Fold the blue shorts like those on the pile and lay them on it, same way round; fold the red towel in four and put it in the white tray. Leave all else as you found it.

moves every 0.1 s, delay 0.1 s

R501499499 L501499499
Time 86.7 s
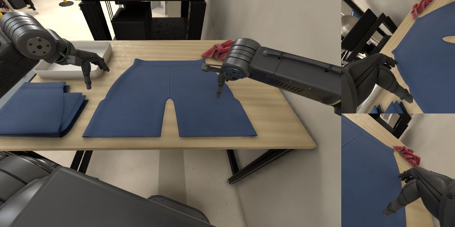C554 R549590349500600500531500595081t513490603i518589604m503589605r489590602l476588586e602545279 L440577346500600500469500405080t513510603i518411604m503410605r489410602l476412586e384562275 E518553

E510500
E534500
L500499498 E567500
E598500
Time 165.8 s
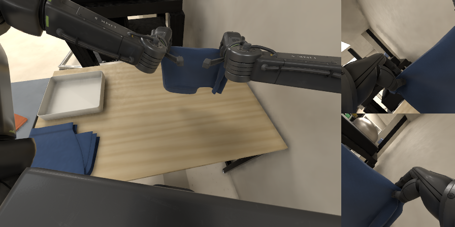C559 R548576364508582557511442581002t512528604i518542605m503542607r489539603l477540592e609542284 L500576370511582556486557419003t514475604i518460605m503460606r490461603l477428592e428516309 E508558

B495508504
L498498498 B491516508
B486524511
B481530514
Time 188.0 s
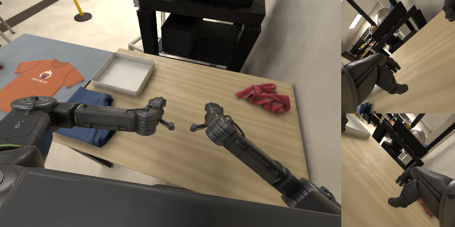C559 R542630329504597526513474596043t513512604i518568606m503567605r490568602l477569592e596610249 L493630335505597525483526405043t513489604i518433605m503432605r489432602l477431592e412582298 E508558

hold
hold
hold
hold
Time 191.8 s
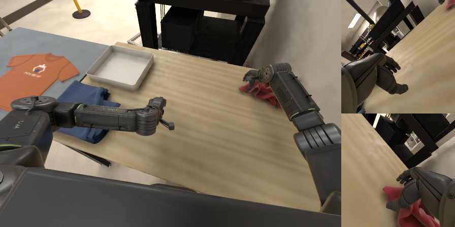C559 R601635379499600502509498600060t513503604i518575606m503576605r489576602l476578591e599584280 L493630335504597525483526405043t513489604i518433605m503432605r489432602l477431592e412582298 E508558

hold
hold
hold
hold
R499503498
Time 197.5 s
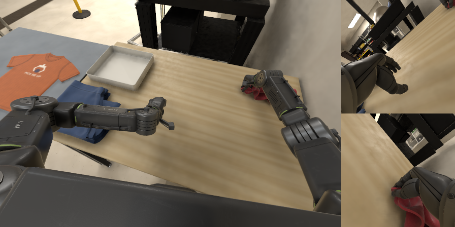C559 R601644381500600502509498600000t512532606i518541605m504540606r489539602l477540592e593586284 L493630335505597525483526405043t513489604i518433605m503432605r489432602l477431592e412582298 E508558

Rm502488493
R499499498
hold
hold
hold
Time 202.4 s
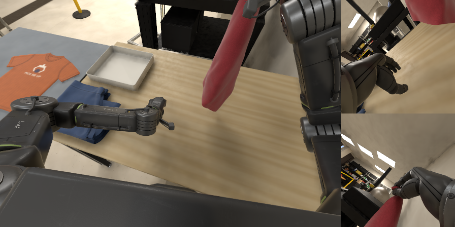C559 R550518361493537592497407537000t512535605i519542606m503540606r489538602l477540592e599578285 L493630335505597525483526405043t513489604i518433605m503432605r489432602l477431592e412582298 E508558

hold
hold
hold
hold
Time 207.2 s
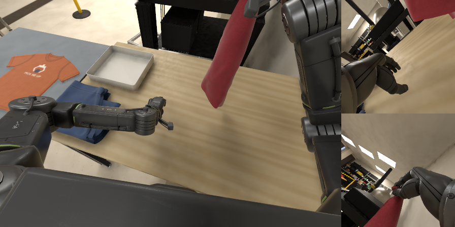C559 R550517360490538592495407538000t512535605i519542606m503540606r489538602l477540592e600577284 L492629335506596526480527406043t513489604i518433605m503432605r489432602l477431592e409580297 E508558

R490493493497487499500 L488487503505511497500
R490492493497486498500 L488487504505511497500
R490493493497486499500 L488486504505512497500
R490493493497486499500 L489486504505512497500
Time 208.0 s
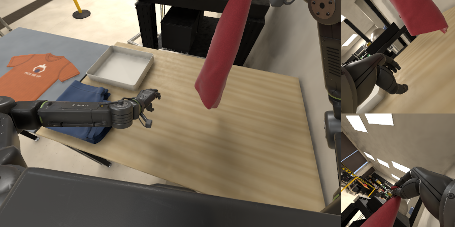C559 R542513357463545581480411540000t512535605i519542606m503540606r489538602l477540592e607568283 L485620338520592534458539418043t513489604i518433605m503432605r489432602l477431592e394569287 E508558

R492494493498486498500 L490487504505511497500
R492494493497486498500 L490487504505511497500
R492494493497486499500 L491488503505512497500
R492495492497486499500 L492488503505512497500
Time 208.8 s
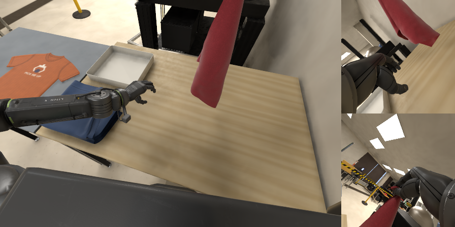C559 R536511352442551563465414537000t512535605i519542606m503540606r489538602l477540592e610561282 L480612341535586536441550437043t513489604i518433605m503432605r489432602l477431592e387562280 E508558

R494496491499486498500 L494488503503511496500
R494497491499486498500 L494489503503512496500
R494497492500486498500 L494489502502512495500
R494497492500485499500 L493489503502512495500
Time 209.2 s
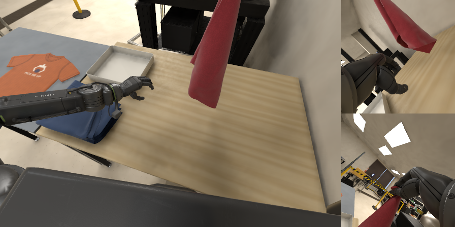C559 R534509349433554552457416533000t512535605i519542606m503540606r489538602l477540592e609559283 L478608343544583534435555448043t513489604i518433605m503432605r489432602l477431592e385560277 E508558

R494497492500485499500 L494489503502512495500
R494497491499486498500 L494489503502512496500
R494497491499486498500 L495489503502511496500
R495497491499486498500 L495489502502511496500
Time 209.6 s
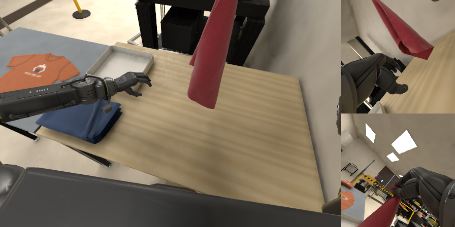C559 R531509346426556538450417524000t512535604i519542606m503540606r489538602l477540592e604560287 L476604344554580528431561460043t513489604i518433605m503432605r489432602l477431592e384559276 E508558

R494497491500486499500 L495489502502512495500
R494497491500486498500 L495489503502512495500
R494497491500486498500e489495509 L496489503502512495500
R495497491499486498500 L497490503501512495500
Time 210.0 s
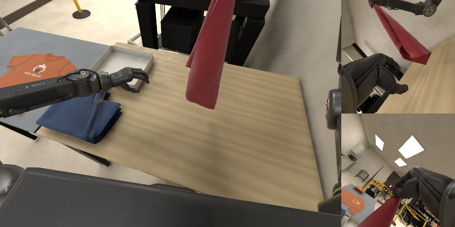C559 R529508343422557526446418517000t512535604i519542606m503540606r489538602l477540592e601559290 L474600345561576523430565470043t513489604i518433605m503432605r489432602l477431592e385559277 E508558

R496498491499486498500 L497490502502512496500
R496498491500486499500 L497490502502511496500
R496498490500486499500 L497490502502511496500
R495498490500486498500 L497490502502511495500
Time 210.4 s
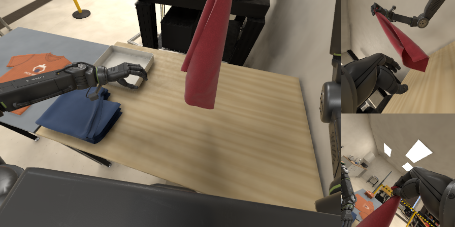C559 R527507340420559511441419507000t512535604i519542606m503540606r489538602l477540592e596557294 L473596346568572514430569483043t513489604i518433605m503432605r489432602l477431592e387560280 E508558

R496499491499487498500 L498491502502511496500
R496499491500488498500e491492506 L498492501501510496500
R498499493500490499500e497490503 L499493501501508497500
R499499494500492499500e498491502 L500494500501506498500
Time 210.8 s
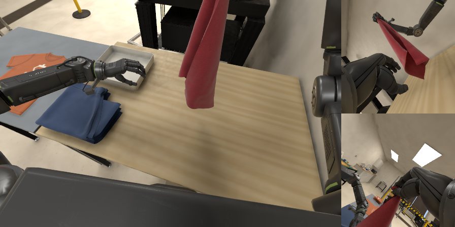C559 R525507337420561499439420499000t512535604i519542606m503540606r489538602l477540592e593555296 L473594346572569507432573492043t513489604i518433605m503432605r489432602l477431592e388561283 E508558

Re499494501 L501496500501504499500
hold
hold
hold
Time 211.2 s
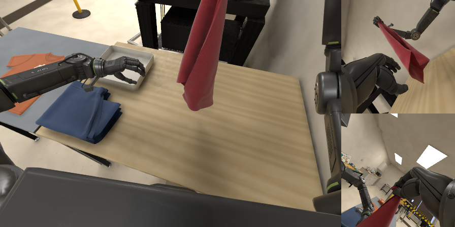C559 R525507336421561494439421495000t512535604i519542606m503540606r489538602l477540592e593553296 L472592346574567504433574497043t513489604i518433605m503432605r489432602l477431592e390561285 E508558

hold
hold
R501499498
R501499497
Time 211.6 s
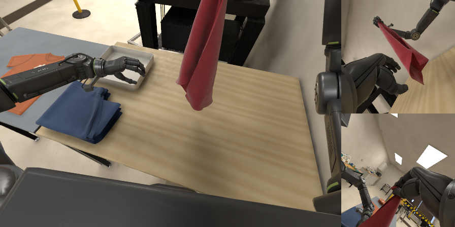C559 R525507336421561494439421495000t512535604i519542606m503540606r489538602l477540592e593553296 L472592347574567504433574497043t513489604i518433605m503432605r489432602l477431592e390561285 E508558

hold
hold
hold
hold
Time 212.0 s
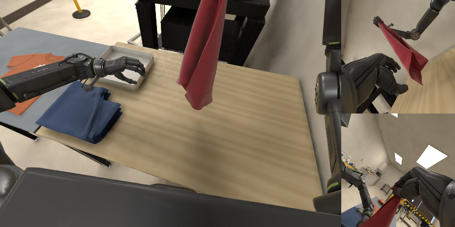C559 R525507336421561494439421495000t512535604i519542606m503540606r489538602l477540592e593553296 L472592347574567504433574497043t513489604i518433605m503432605r489432602l477431592e390561285 E508558

hold
hold
hold
hold
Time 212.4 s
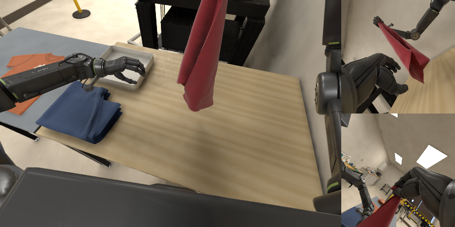C559 R525507336421561494439421495000t512535604i519542606m503540606r489538602l477540592e593553296 L472592347574567504433574497043t513489604i518433605m503432605r489432602l477431592e390561285 E508558

hold
hold
hold
hold
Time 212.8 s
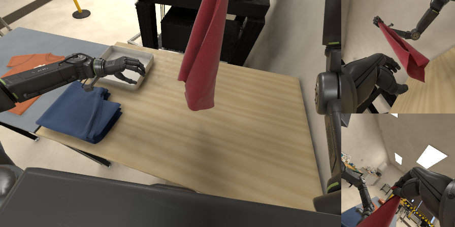C559 R525507336421561494439421495000t512535604i519542606m503540606r489538602l477540592e593553296 L472592347574567504433574497043t513489604i518433605m503432605r489432602l477431592e390561285 E508558

hold
hold
hold
hold
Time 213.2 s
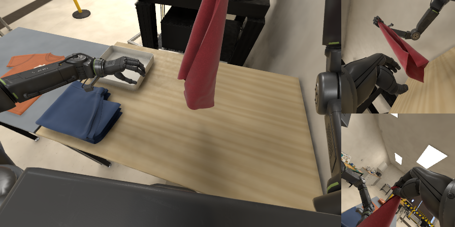C559 R525507336421561494439421495000t512535604i519542606m503540606r489538602l477540592e593553296 L472592347574567504433574497043t513489604i518433605m503432605r489432602l477431592e390561285 E508558

hold
hold
hold
hold
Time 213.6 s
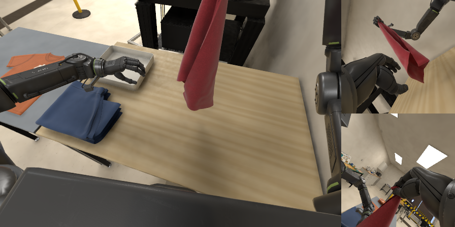C559 R525507336421561494439421495000t512535604i519542606m503540606r489538602l477540592e593553296 L472592347574567504433574497043t513489604i518433605m503432605r489432602l477431592e390561285 E508558

hold
hold
hold
hold
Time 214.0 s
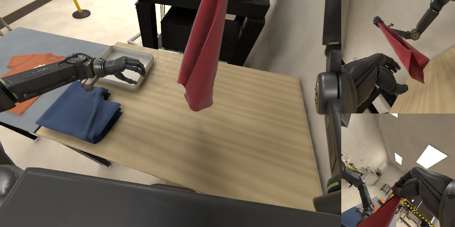C559 R525507336421561494439421495000t512535604i519542606m503540606r489538602l477540592e593553296 L472592347574567504433574497043t513489604i518433605m503432605r489432602l477431592e390561285 E508558

hold
hold
hold
hold
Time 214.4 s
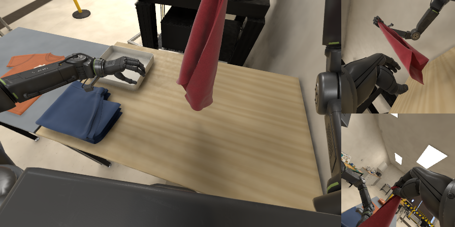C559 R525507336421561494439421495000t512535604i519542606m503540606r489538602l477540592e593553296 L472592347574567504433574497043t513489604i518433605m503432605r489432602l477431592e390561285 E508558

hold
hold
hold
L500502498497499499500t500499500i500501500r500502500l500502500
L499505497493499497500t500493500i500504500m500502500
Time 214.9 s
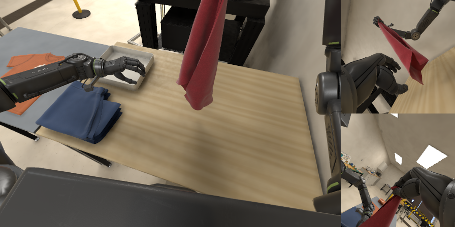C559 R525507336421561494439421495000t512535604i519542606m503540606r489538602l477540592e593553296 L472593346574567503433574496043t513489604i518433605m503432605r489433602l477431592e390561285 E508558

L499509495488499495500t500498500i500502500l500500499
L500511494485498493500t500493499i500504499m500503499l500500499
L502513494482498493500t500502500i500499500m500501500
L502513494482498492500
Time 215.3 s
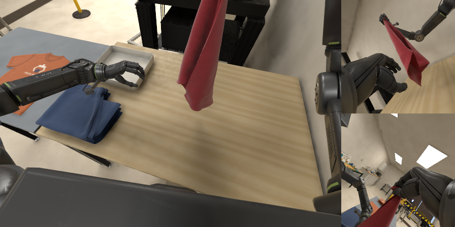C559 R525507336421561494439421495000t512535604i519542606m503540606r489538602l477540592e593553296 L472596345579561494439577482035t513483604i518437605m503435605r489434602l477432591e390564284 E508558

L503512494482498492500
L505511494482497492500
L506510494482497493500
L507510494482498493500
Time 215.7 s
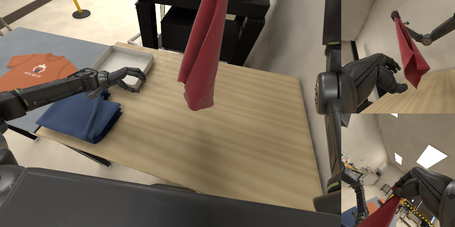C559 R525507336421561494439421495000t512535604i519542606m503540606r489538602l477540592e593553296 L474600343584552485446577466039t513487604i518435606m503435605r489434602l477432591e391567285 E508558

L507509494482498493500
L508509494482498492500
L510508494482497492500
L511507494481497492500
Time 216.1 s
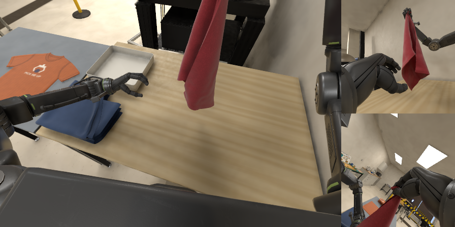C559 R525507336421561494439421495000t512535604i519542606m503540606r489538602l477540592e593553296 L476603341589540477454572448039t513487604i518435606m503435605r489434602l477432591e393570285 E508558

L511506494482497493500
L512506494482498493500
L512505494482498492500
L513505494482498492500
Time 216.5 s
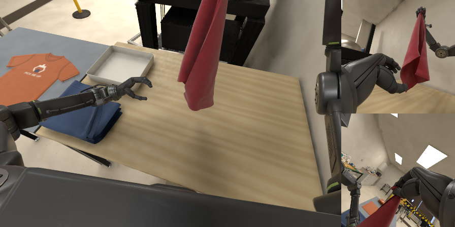C559 R525507336421561494439421495000t512535604i519542606m503540606r489538602l477540592e593553296 L481605339593524472464562430039t513487604i518435606m503435605r489434602l477432591e394575284 E508558

L514504493482497492500
L515504493482497492500
L515503493482498493500
L515503494482498493500
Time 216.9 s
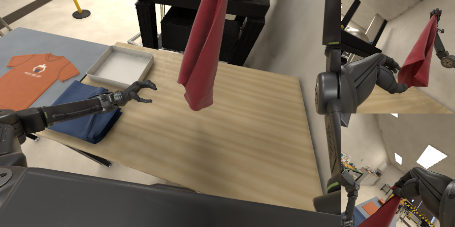C559 R525507336421561494439421495000t512535604i519542606m503540606r489538602l477540592e593553296 L485606338595510472471550418039t513487604i518435606m503435605r489434602l477432591e395577284 E508558

L516503493482498493500
L517502493482497492500
L519501493482497492500
L521500493482498492500
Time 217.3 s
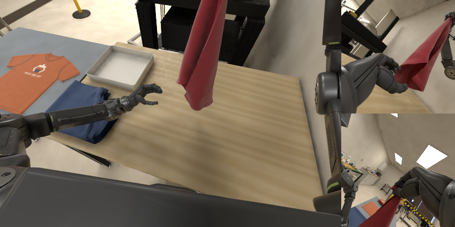C559 R525507336421561494439421495000t512535604i519542606m503540606r489538602l477540592e593553296 L491606336596493474478531408039t513487604i518434606m503435605r489434602l477432591e397582283 E508558

L525499492481498492500
L529498493482498493500
L531497493483498493500
L530496493485498494500
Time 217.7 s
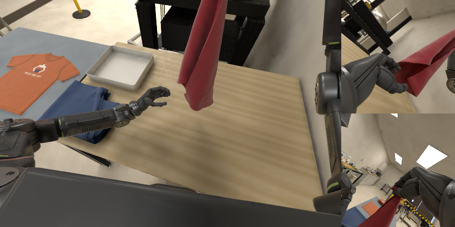C559 R525507336421561494439421495000t512535604i519542606m503540606r489538602l477540592e593553296 L500606334596479479482512402039t513487604i518434606m503435605r489434602l477432591e401588282 E508558

L525496494487498495500
L519497495490498496500
L512498497
hold
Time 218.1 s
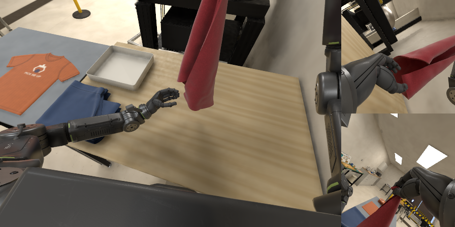C559 R525507336421561494439421495000t512535604i519542606m503540606r489538602l477540592e593553296 L508604333595471485484500401039t513487604i518434606m503435605r489434602l477432591e404593281 E508558

hold
hold
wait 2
L500500501500503499500t500503500i500497500m500497500r500497500l500498500
L501500503499505498500
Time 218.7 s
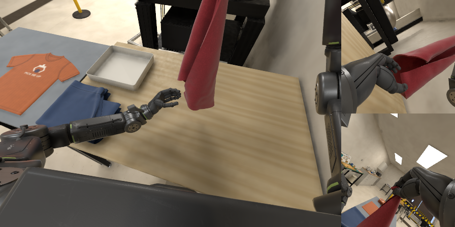C559 R525507336421561494439421495000t512535604i519542606m503540606r489538602l477540592e593553296 L508604333594471485484500401039t513487604i518434606m503435605r489434602l477432591e405593282 E508558

L503500506499508497500i500498500
L504501508499510497500
L504501508499511496500
L504501507498511496500
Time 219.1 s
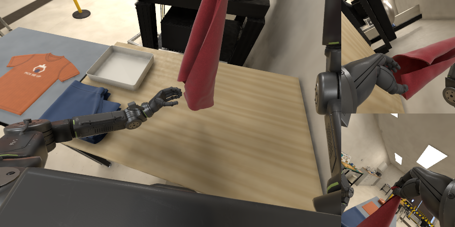C559 R525507336421561494439421495000t512535604i519542606m503540606r489538602l477540592e593553296 L509605335591467476475499403045t512489604i518432606m503432605r489431602l477430591e408590288 E508558

L504500506498511496500
L505500505498512496500
L505500504499512496500
L505500503499512496500
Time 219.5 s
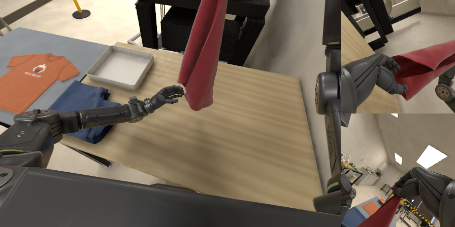C559 R525507336421561494439421495000t512535604i519542606m503540606r489538602l477540592e593553296 L510605337585462465461499408045t512489604i518432606m503432605r489431602l477430591e413588294 E508558

L504500502498512495500
L504500500498511495500
L505499499499508497500
L506498497499505498500
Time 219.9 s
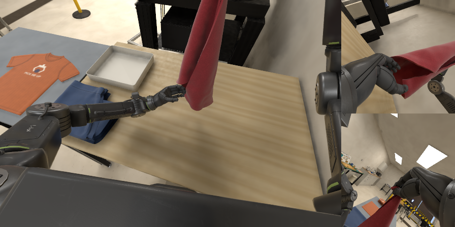C559 R525507336421561494439421495000t512535604i519542606m503540606r489538602l477540592e593553296 L511605338577456454449500414045t513489604i518432606m503432605r489431602l477430591e418588298 E508558

L508495495
L510493493
L511492492
L511492491
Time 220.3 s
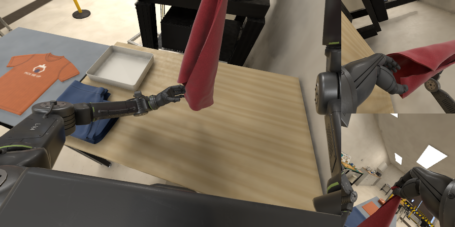C559 R525507335421561494439421495000t512535604i519542606m503540606r489538602l477540592e593553296 L514604336575455452446500416045t513489604i518432606m503432605r489431602l477430591e419588298 E508558

L509493492
L507495493
L504497496
hold
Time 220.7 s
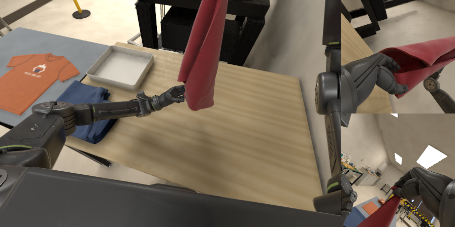C559 R525507336421561494439421495000t512535604i519542606m503540606r489538602l477540592e593553296 L517602334575455452446500416045t513489604i518432606m503432605r489431602l477430591e419588298 E508558

hold
hold
Lt500494500i500505500m500505500r500505500l500507500
hold
Li500505500m500505500r500505500l500507500
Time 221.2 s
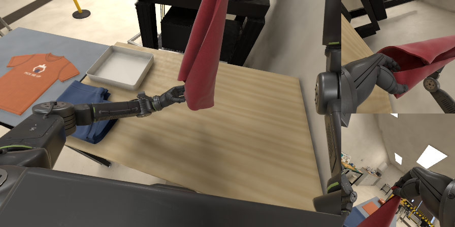C559 R525507336421561494439421495000t512535604i519542606m503540606r489538602l477540592e593553296 L518601334575455452446500416038t513486604i518435606m503435605r489435602l477436591e419588298 E508558

Lt500496500i500506500m500505500r500505500l500506500
Lt500496500i500506500m500505500r500505500l500506500
Li500506500m500505500r500505500l500506500
Lt500496500i500506500m500505500r500505500l500505500
